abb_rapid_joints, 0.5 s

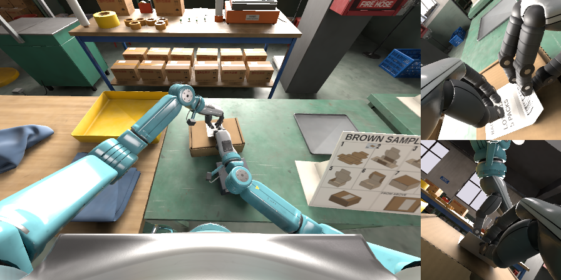R joints 13 16 -50 107 -62 -43 80, 493 -26 907, 75 19 -64, 64 7 77, 0, tips 16 40 122, 21 49 124, 5 50 123. L joints 55 7 -45 69 58 -67 -33, 555 -19 898, 2 -6 -100, -35 93 -7, 6, tips 15 -36 124, 21 -57 125, 4 -58 125. Torso joints 332. Base. Head 0 54. Camera 133 0 1378, 58 0 -81, 0 -100 0
T_ROB_R: MoveAbsJ [12.5,16.3,-50.5,106.6,-62.1,-42.6,79.6], vmax, fine, tool0;
T_ROB_R: g_MoveTo 0.0;
T_ROB_R: Set_thumb [15.5,40.3,122.2];
T_ROB_R: Set_index [21.2,49.1,123.8];
T_ROB_R: Set_middle [4.7,50.0,123.5];
T_ROB_L: MoveAbsJ [55.1,6.6,-44.7,68.6,58.1,-67.0,-32.8], vmax, fine, tool0;
T_ROB_L: g_MoveTo 6.3;
T_ROB_L: Set_thumb [15.4,-36.1,124.2];
T_ROB_L: Set_index [21.0,-57.1,125.2];
T_ROB_L: Set_middle [4.2,-57.6,124.9];
Set_torso [332.3];
Set_base [0.0,0.0,0.0];
Set_head [0.1,54.4];

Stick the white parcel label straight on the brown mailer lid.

T_ROB_R: MoveAbsJ [12.6,16.3,-50.4,106.4,-62.0,-42.5,79.6], vmax, fine, tool0;
T_ROB_R: Set_thumb [18.6,68.5,108.0];
T_ROB_R: Set_index [18.2,26.4,109.8];
T_ROB_R: Set_middle [4.9,40.3,117.7];
T_ROB_L: MoveAbsJ [52.2,7.5,-45.5,71.3,56.8,-65.8,-31.8], vmax, fine, tool0;
T_ROB_L: g_MoveTo 6.5;
T_ROB_L: Set_thumb [15.6,-35.8,124.3];
T_ROB_L: Set_index [21.0,-57.2,125.2];
T_ROB_L: Set_middle [4.3,-57.6,124.9];
Set_base [-0.1,0.1,0.0];
Set_head [0.0,54.4];
